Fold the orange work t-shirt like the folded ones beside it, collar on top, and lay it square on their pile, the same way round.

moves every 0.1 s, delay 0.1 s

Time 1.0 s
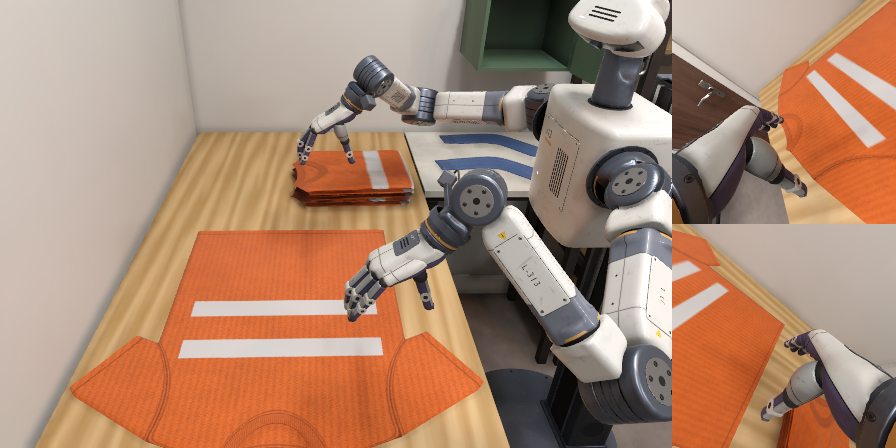C532 R493636543500600500400500497096t515488623i521606624m504606625r487607622l472604602e557625607 L520634409500600500600500503096t515512623i521394624m504394625r487393622l472396602e596639374

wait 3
Re501498501 Le503498500
R500501500 L500501500
Re502496502 Le506495499
Re503495502 Le507494499
Re503493502 Le508491499
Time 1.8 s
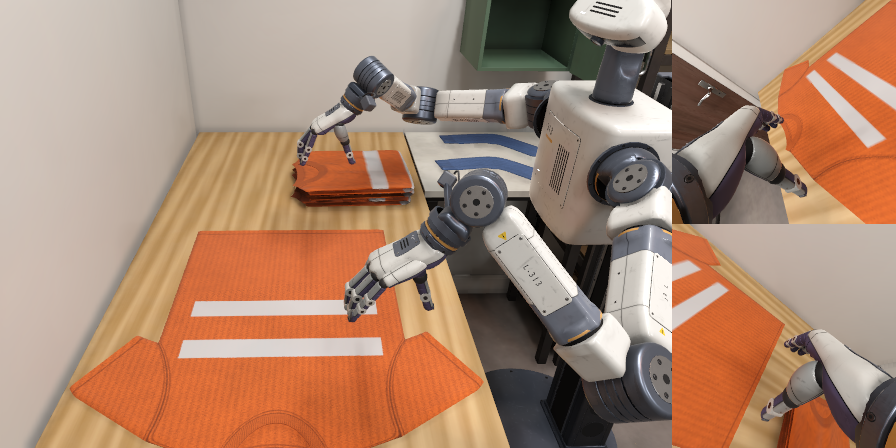C532 R493636543500600500400500497096t515488623i521606624m504606625r487607622l472604602e557624607 L520635409500600500600500503096t515512623i521394624m504394625r487393622l472396602e597638374

Re504493502 Le508492499
Re504493502 Le508491499
Re504491502 Le509490500
Re505490502 Le510489500
Re505489503 Le511488500
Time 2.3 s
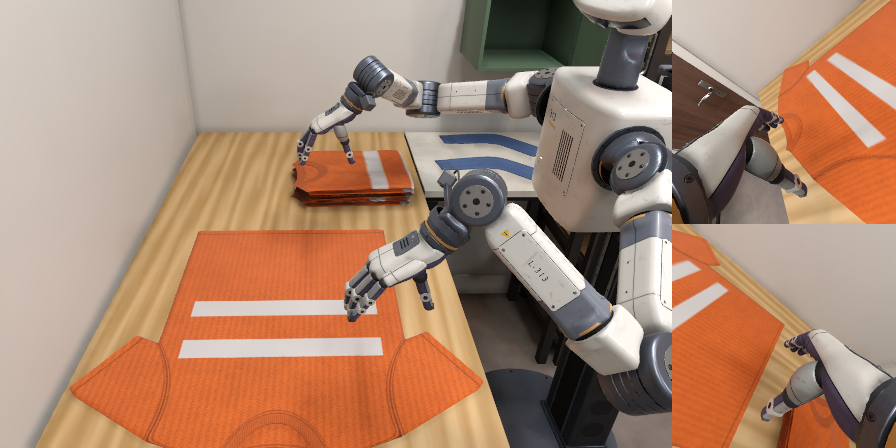C532 R493636543500600500400500497096t515488623i521606624m504606625r487607622l472604602e559621608 L520634409500600500600500503096t515512623i521394624m504394625r487393622l472396602e601634373

Re505489503 Le511487500
Re505489502 Le511486500
Re506488502 Le511486501
R500501500e506488502 Le511485501
Re506487502 Le510485501
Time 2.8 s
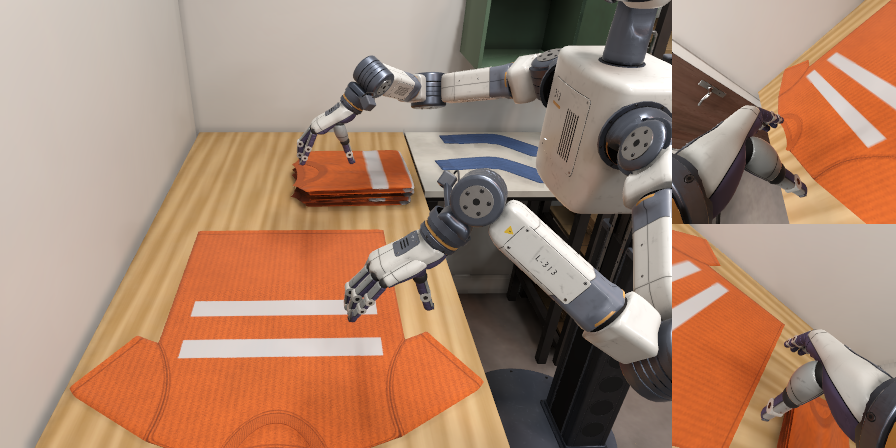C532 R493636543500600500400500497096t515488623i521606624m504606625r487607622l472604602e562615610 L519634409500600500600500503096t515512623i521394624m504394625r487393622l472396602e607627373

Re505487502 Le510485501
Re505488501 Le509486502
Re505488501 Le509486502
Re505488501 Le509486502
Re505487501 Le508486502
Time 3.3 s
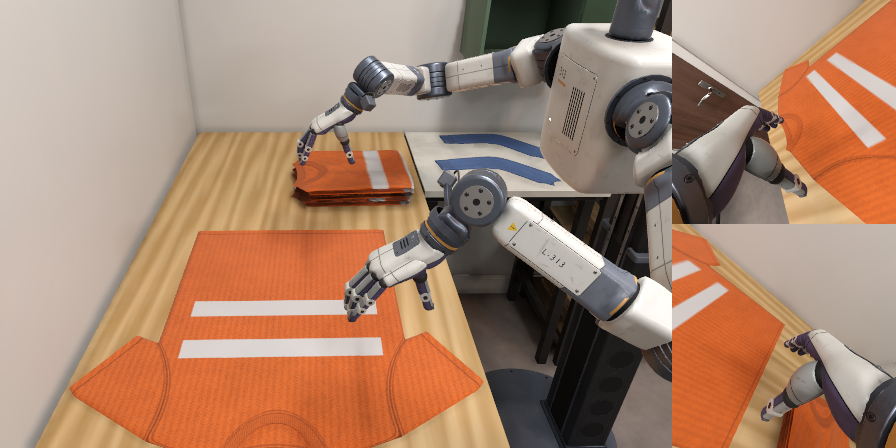C532 R493636543500600500400500497096t515488623i521606624m504606625r487607622l472604602e564608610 L520635409500600500600500503096t515512623i521394624m504394625r487393622l472396602e611619374

Re505487500 Le508486503
Re505486500 Le508485503
Re505486500 Le508485503
Re505487500 Le507486503
Re505487499 Le507486504
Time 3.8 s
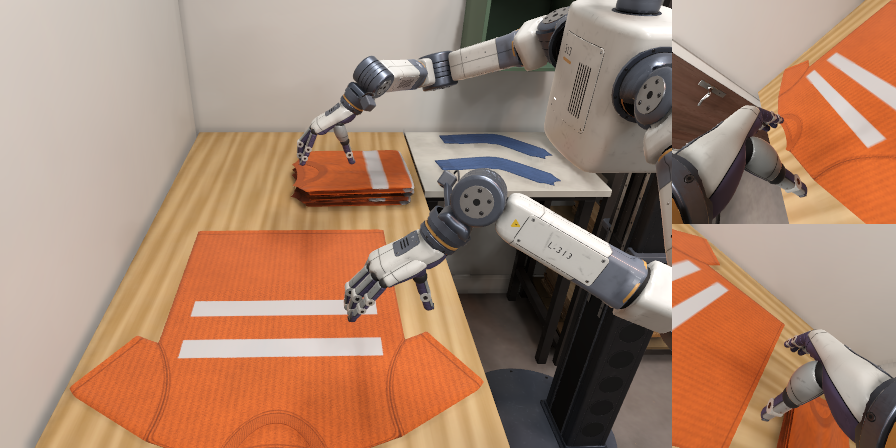C532 R493636543500600500400500497096t515488623i521606624m504606625r487607622l472604602e567601610 L520635409500600500600500503096t515512623i521394624m504394625r487393622l472396602e615612376

Re505486499 Le506485504
R500499500e504485499 Le506485504
Re504486499 Le506486504
Re503489499 Le505488504
Re503491499 L500499500e503490503
